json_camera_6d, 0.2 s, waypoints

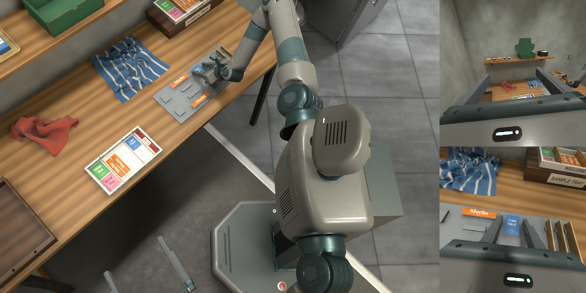R -94 -357 1750, -58 -22 79, 70 -63 33, 55. L -190 256 866, -55 -75 36, 83 -53 17, 128. Base. Camera 1496, 8 -40 -91
{"right": {"position": [-0.094, -0.357, 1.750], "rotation": [-0.420, -0.744, -0.520, 0.701, -0.629, 0.334], "gripper": 0.055}, "left": {"position": [-0.190, 0.256, 0.866], "rotation": [-0.061, -0.400, -0.915, 0.832, -0.527, 0.175], "gripper": 0.128}, "base": [0.000, 0.000, 0.000]}

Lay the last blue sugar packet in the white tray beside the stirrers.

{"right": {"position": [-0.094, -0.356, 1.751], "rotation": [-0.420, -0.744, -0.519, 0.702, -0.629, 0.335], "gripper": 0.055}, "left": {"position": [-0.190, 0.256, 0.866], "rotation": [-0.059, -0.399, -0.915, 0.832, -0.526, 0.176], "gripper": 0.128}, "base": [0.000, 0.000, 0.000]}
